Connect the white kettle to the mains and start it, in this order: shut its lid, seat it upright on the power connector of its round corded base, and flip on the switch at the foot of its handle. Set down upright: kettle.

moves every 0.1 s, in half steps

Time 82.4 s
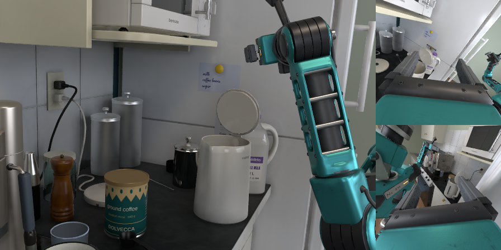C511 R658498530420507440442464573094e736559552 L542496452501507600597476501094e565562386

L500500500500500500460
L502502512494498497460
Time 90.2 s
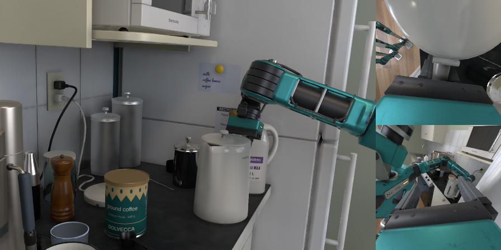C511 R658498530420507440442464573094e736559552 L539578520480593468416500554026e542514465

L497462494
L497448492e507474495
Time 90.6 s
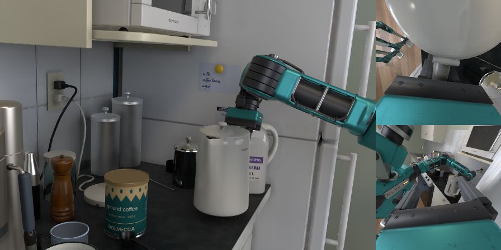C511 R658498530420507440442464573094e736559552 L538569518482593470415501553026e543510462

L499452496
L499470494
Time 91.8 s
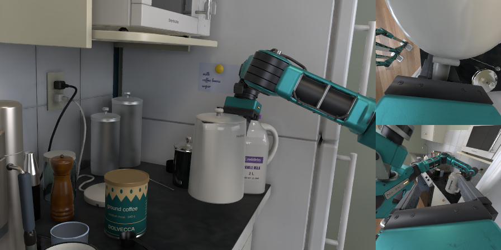C511 R658498530420507440442464573094e736559552 L534563518478592469418500558026e543508461

L449492504494526503500
L439492502494530503500
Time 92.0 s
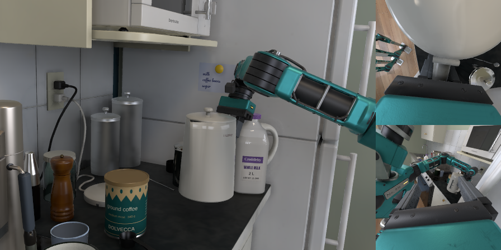C511 R658498530420507440442464573094e736559552 L528564518475592471425500566026e542509460

L433492501493532505500
L431492503495532505500
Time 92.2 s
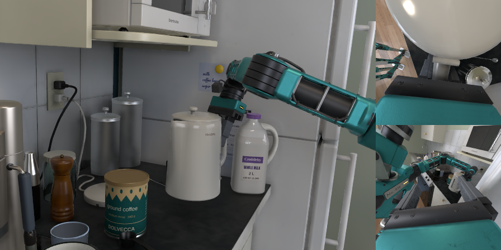C511 R658498530420507440442464573094e736559552 L522564518473592473431501573026e542510459

L429490503495532505500
L429490501495532505500
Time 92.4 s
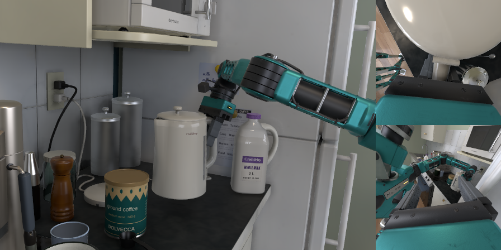C511 R658498530420507440442464573094e736559552 L512564519469593478444501583026e541512458

L427490501495532505500
L425490500495532505500
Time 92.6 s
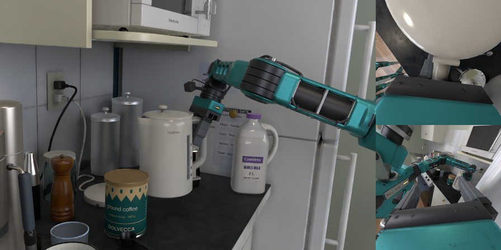C511 R658498530420507440442464573094e736559552 L506565519468593481453501588026e540513457

L425490502497532508500
L425488502497532510500
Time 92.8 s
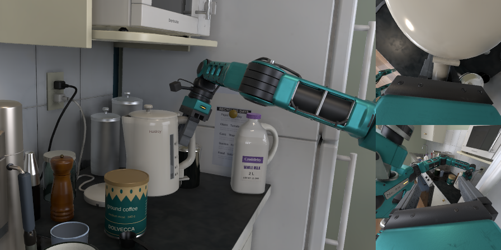C511 R658498530420507440442464573094e736559552 L495565519466593486468502595026e540514457

L425488500497532508500
L425488500497530508500
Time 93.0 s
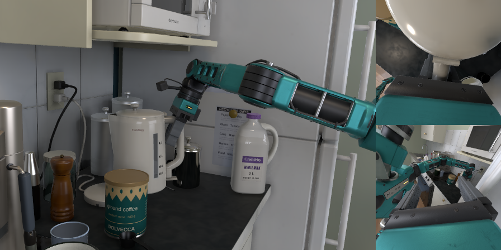C511 R658498530420507440442464573094e736559552 L487565519465593491480502598026e540515458

L429488501499528508500
L435486504499526510500
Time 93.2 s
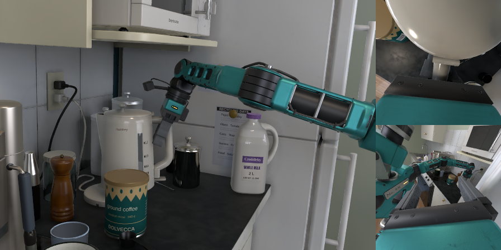C511 R658498530420507440442464573094e736559552 L479566518465593494491503600026e540517460

L447486503499520510500
L463486503501514510500
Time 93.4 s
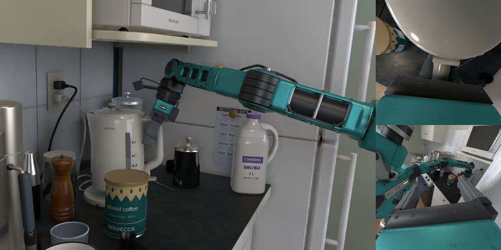C511 R658498530420507440442464573094e736559552 L473566518464593497500503600026e541519463

L479486505501508510500
L491484505
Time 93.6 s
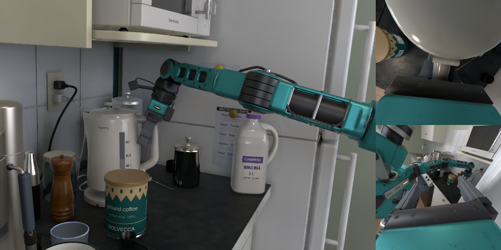C511 R658498530420507440442464573094e736559552 L470566518464593498503503600026e541519465

hold
L498486502
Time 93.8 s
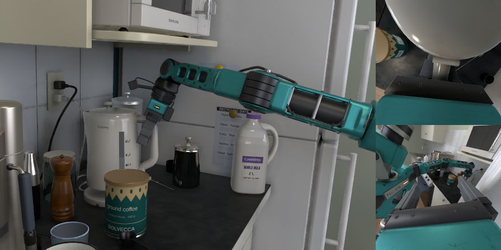C511 R658498530420507440442464573094e736559552 L470566518464593498504503600026e541519466

hold
hold
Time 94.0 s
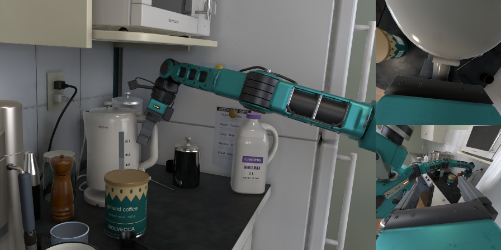C511 R658498530420507440442464573094e736559552 L470566518463593498504503600026e541519466

hold
L498484502
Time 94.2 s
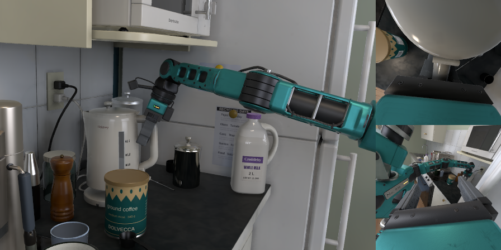C511 R658498530420507440442464573094e736559552 L470566518464593499503503600026e541519466

hold
L498484504503500508500
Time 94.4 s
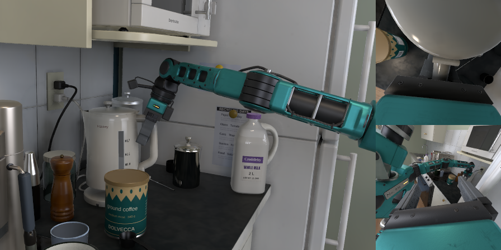C511 R658498530420507440442464573094e736559552 L470565518463593499503503600026e541519466

hold
L498488502503500510500
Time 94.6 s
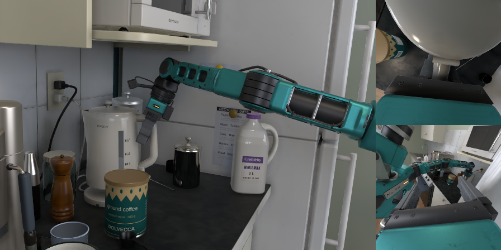C511 R658498530420507440442464573094e736559552 L470565519463593500503502600026e541519465

hold
L498498502
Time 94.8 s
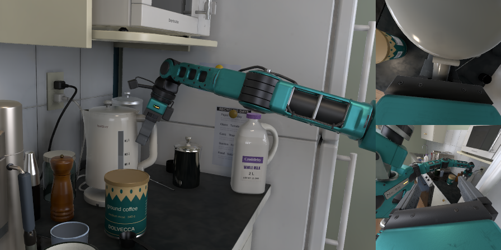C511 R658498530420507440442464573094e736559552 L470565519462593500503501600026e541519464

L499510504501498508500
L499516506
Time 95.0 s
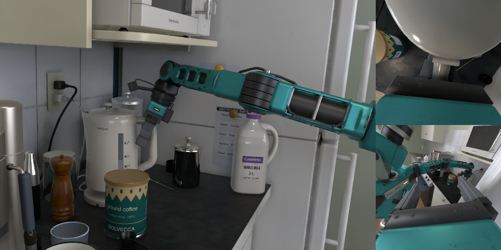C511 R658498530420507440442464573094e736559552 L470568519462593500503501600026e541520464

L498512502501498508500
L498510500
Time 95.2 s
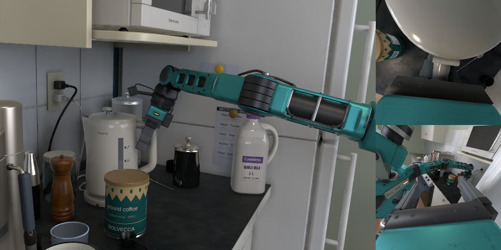C511 R658498530420507440442464573094e736559552 L470571519462593501502500600026e540521464

L498506500501500508500
L500500502
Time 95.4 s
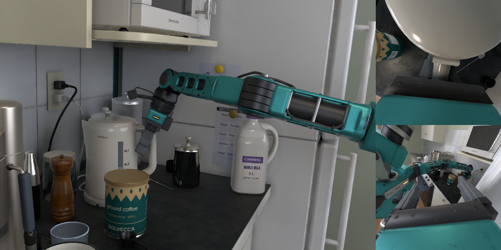C511 R658498530420507440442464573094e736559552 L469573519462593501502500600026e540522464

L500492502501500508500
hold
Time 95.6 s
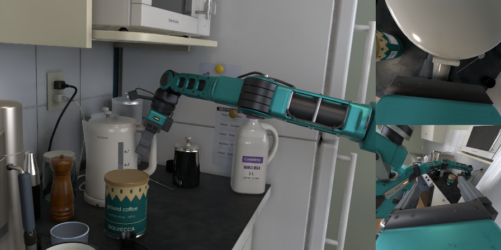C511 R658498530420507440442464573094e736559552 L470573519461592501502500600026e540522463

hold
L498498502502500500516
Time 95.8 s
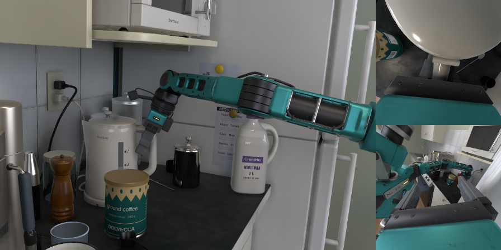C511 R658498530420507440442464573094e736559552 L470573519462592501502500600026e540522463

hold
hold
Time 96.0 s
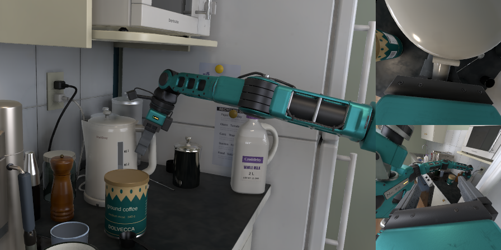C511 R658498530420507440442464573094e736559552 L469573519462593501502500600027e540522465

L498500500
hold
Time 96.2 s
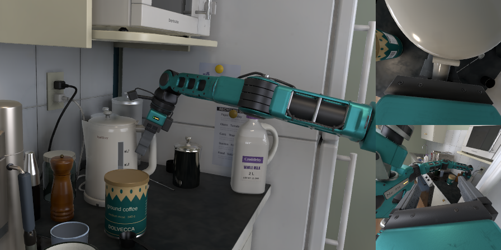C511 R658498530420507440442464573094e736559552 L469573519462592501502500600030e540522465

hold
hold
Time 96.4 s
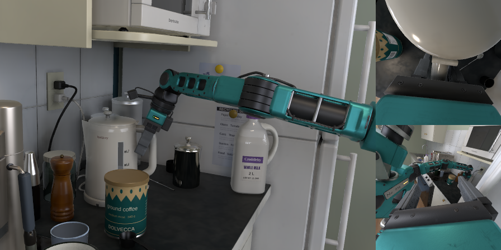C511 R659498530420507440442464573094e736559552 L469572519461592502502499600042e540522464

hold
L502500498
